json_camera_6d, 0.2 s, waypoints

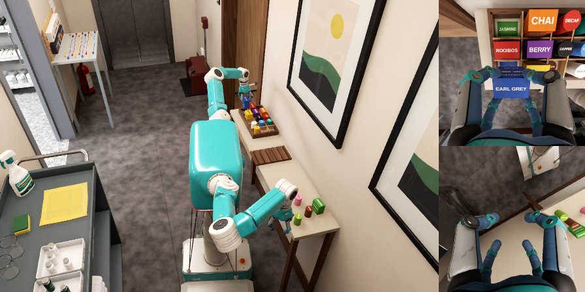R 254 331 1382, 1 77 64, 89 -29 34, 59, tips 0 -36 123, 36 0 123, 0 36 123, -36 0 123. L 191 -335 2367, 16 74 66, 85 24 -48, 52, tips 0 33 123, 33 0 123, 0 -33 123, -33 0 123. Base. Camera 2276, -1 -76 -65
{"right": {"position": [0.254, 0.331, 1.382], "rotation": [-0.449, -0.570, 0.688, 0.894, -0.295, 0.338], "gripper": 0.059, "thumb": [0.000, -0.036, 0.123], "index": [0.036, 0.000, 0.123], "middle": [0.000, 0.036, 0.123], "ring": [-0.036, 0.000, 0.123]}, "left": {"position": [0.191, -0.335, 2.367], "rotation": [0.508, -0.634, 0.583, 0.846, 0.239, -0.477], "gripper": 0.052, "thumb": [0.000, 0.033, 0.123], "index": [0.033, 0.000, 0.123], "middle": [0.000, -0.033, 0.123], "ring": [-0.033, 0.000, 0.123]}, "base": [0.000, 0.000, 0.000]}

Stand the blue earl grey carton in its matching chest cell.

{"right": {"position": [0.254, 0.331, 1.382], "rotation": [-0.449, -0.571, 0.688, 0.894, -0.294, 0.339], "gripper": 0.060, "thumb": [0.000, -0.036, 0.122], "index": [0.037, 0.000, 0.123], "middle": [0.000, 0.037, 0.123], "ring": [-0.037, 0.000, 0.123]}, "left": {"position": [0.189, -0.322, 2.389], "rotation": [0.501, -0.643, 0.579, 0.850, 0.239, -0.470], "gripper": 0.038, "thumb": [0.000, 0.024, 0.120], "index": [0.021, 0.000, 0.119], "middle": [0.000, -0.021, 0.119], "ring": [-0.021, 0.000, 0.119]}, "base": [0.000, 0.000, 0.000]}
